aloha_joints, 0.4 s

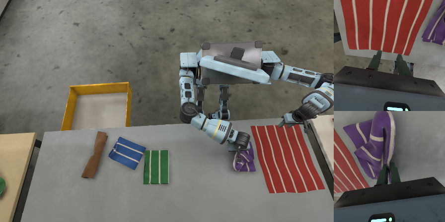R joints 133 6 -95 71 103 -81 62, 571 34 865, -1 14 -99, 4 -99 -14, 10. L joints 143 65 -89 115 108 -101 53, 446 313 952, -1 -5 -100, 0 -100 5, 42. Torso joints 293. Base. Camera 863 -330 2000, -45 -5 -89, -1 100 -5
[2.499, 1.130, -1.547, 2.008, 1.877, -1.768, 0.920, 0.38, 2.317, 0.113, -1.665, 1.247, 1.802, -1.420, 1.078, 0.09, 0.293, 0.000, 0.000, 0.000]

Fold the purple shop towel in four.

[2.498, 1.130, -1.547, 2.008, 1.877, -1.768, 0.920, 0.38, 2.322, 0.110, -1.660, 1.241, 1.805, -1.427, 1.076, 0.05, 0.293, 0.000, 0.000, 0.000]
